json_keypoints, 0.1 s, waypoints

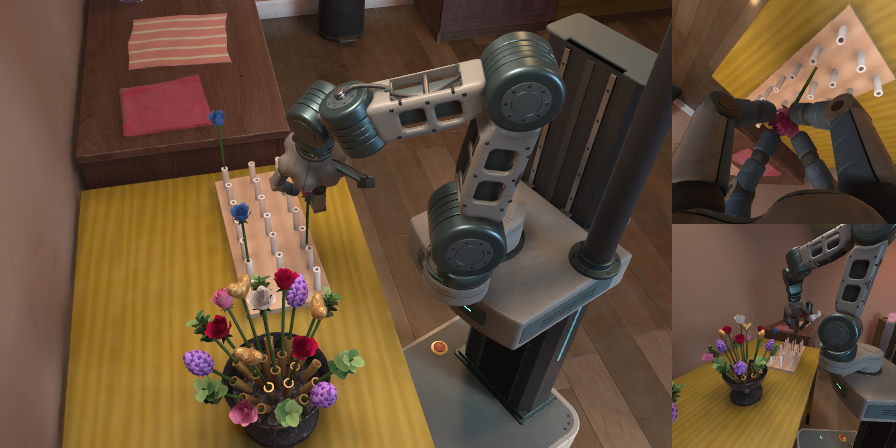R 316 -191 1042, -16 -40 -90, 95 -30 -4, 30, tips 0 -24 157, 20 0 157, 0 25 158, -19 0 155. Base. Camera 771 571 1847, -39 -58 -71, -83 56 0
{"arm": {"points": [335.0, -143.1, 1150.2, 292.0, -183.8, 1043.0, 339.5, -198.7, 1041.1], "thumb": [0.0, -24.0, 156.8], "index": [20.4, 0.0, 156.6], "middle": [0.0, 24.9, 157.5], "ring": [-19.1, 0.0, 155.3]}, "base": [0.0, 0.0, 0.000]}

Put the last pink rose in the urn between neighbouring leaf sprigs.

{"arm": {"points": [341.2, -66.9, 1198.6, 320.5, -118.2, 1090.6, 355.5, -125.7, 1093.4], "thumb": [0.0, -14.7, 153.2], "index": [8.0, 0.0, 150.6], "middle": [1.0, 8.1, 149.6], "ring": [-10.7, 0.0, 151.4]}, "base": [0.2, 0.0, -0.001]}
